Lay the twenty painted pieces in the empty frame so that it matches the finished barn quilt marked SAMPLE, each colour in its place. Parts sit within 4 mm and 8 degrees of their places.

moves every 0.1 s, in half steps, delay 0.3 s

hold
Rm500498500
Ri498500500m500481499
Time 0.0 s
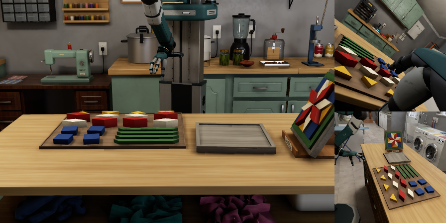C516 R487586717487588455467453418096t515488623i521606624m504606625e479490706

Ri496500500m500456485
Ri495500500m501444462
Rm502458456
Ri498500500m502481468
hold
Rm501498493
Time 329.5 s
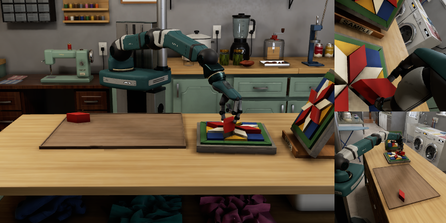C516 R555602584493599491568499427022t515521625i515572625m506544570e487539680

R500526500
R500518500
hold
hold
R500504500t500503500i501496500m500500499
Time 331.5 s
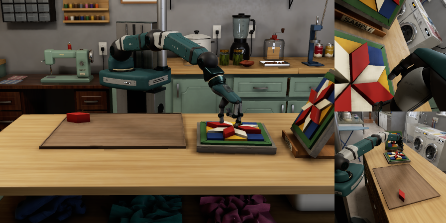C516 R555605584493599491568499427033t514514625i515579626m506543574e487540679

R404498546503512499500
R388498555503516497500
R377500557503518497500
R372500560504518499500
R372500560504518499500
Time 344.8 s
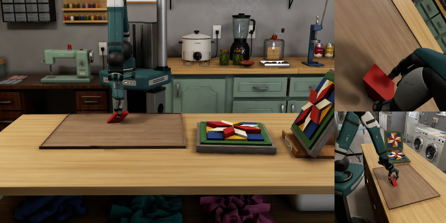C516 R445615651487599508520510402027t515518624i515576626m506543574e441480713

Ri500494500
Rt500501500i500497499
Rt500505499i500494498m500500498
Rt501506499m500500497
Rt501508499i501493499m500500497
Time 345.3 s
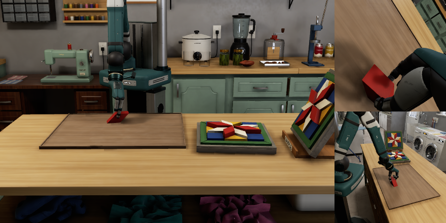C516 R445615651487599508520510402021t515521624i515571626m506543574e441480713

Rt500507499m500500497
Rm500500497
Rm500500497
R501498498504500499500
R500496494513500500500m500500497
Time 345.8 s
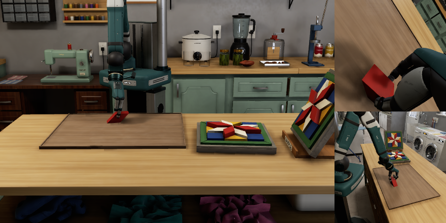C516 R445615651487599508520510402021t515521624i515571625m506543570e441480713

R500496487525500501500
R502496482538502501500
R504496478545504499500m500501498
R503498475547504500500
R503500475547504500500
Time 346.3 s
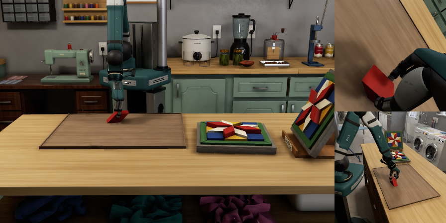C516 R445614650487596525519528406021t515521624i515571625m506544566e441482711

R503502475549504501500
R502506477549506501500
R501508479546506502500
R502508482540506502500
R502508488529504502500
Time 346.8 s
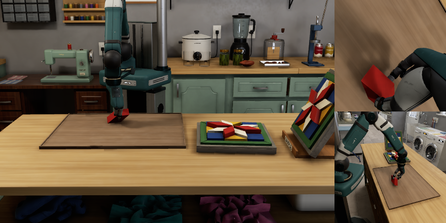C516 R446614645488578562516563424021t515521624i515571625m506545564e441489698

R500504494518502502500
hold
R500500500
R499500502500500500500
hold
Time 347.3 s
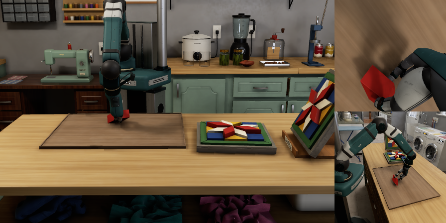C516 R446615642490557581512582444021t515521624i515571625m506545564e442503683

Rt500503499i500497499
R500500500t499500500i500500501
Rt500498500i500502500
Rt500496500i500504500
Rt500495500i500504499
Rt500497500i500504500m500500501
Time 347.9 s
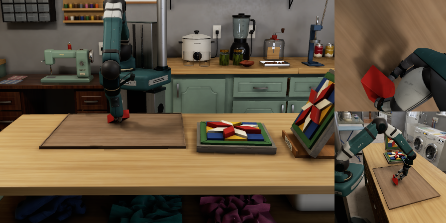C516 R446615642490557581511582444023t515520624i515572626m506545564e442503683

Rm500499505
Ri500501500m500500506
Rm500500506
Rm500500504
hold
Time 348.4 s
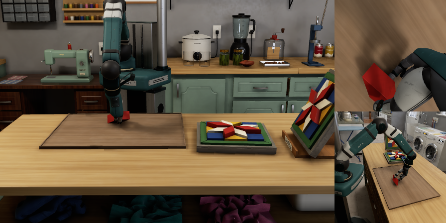C516 R446615642490557581512582444029t515516624i515577626m506544569e442503683

hold
Rm500500501
hold
hold
R502500501
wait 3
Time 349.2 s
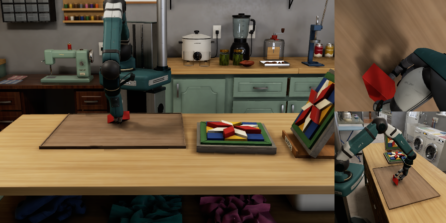C516 R446615642490557581511582444029t515516624i515577625m506544573e442503683

R499498497
R500494494
R500492487
R502490484
R502486482m500500501
R503484480
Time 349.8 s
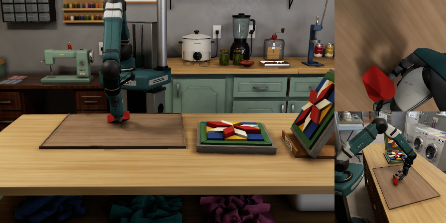C516 R447614641490557581511582444029t515516624i515577625m506544573e442503683

R503484480
R502486482
R500492487
hold
hold
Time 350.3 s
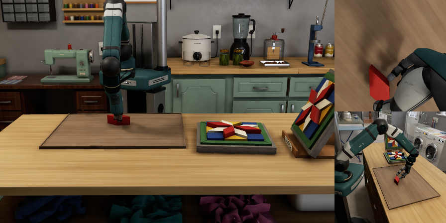C516 R447610636490557581511582444029t515516624i515577625m506544574e442505681

hold
R499492502496498499500t500498500i500502500
R499484502490500498500
R498478506473502499500i500502500
R495476509454502498500
R493478514433502497500
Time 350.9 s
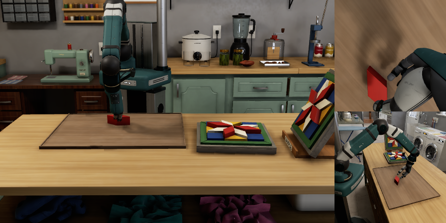C516 R447608635489559580512581442030t515516624i515578625m506544574e442503683

R492488516420502498500
R491496518418502498500
R492500516422502497500
R493502512441502500500
R497502509464500500500
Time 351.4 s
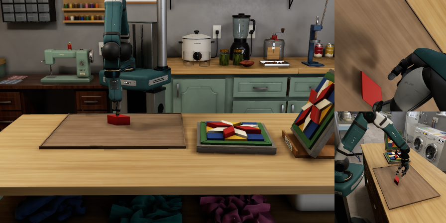C516 R446605636492589544512545411032t515514624i515579625m506544574e441486703

R499502504483500500500
hold
hold
hold
R503512510500498500500
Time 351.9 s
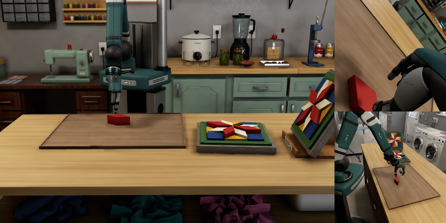C516 R445606637493600500511500401032t515514624i515579625m506544574e440480715

R508522520
R509530522500498500500
R510536521500496500500
R506530513
R502518505
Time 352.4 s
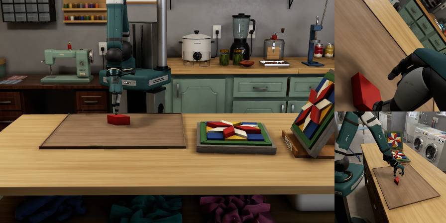C516 R446609640493600499512500401032t515514624i515579625m506544574e441481713

R499508502
R500502500
hold
hold
Rt501506500i500495500
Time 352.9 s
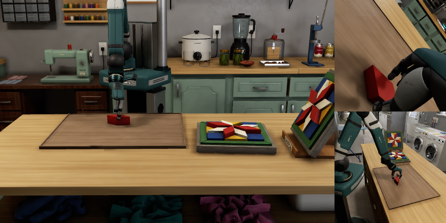C516 R447615642493600499514500401032t515514624i515579625m506544574e441482709

hold
Ri500495500
Rt500504500i500495500
Rt500504500i500495500
Ri500499500
Rt500502499i500497499m500500499
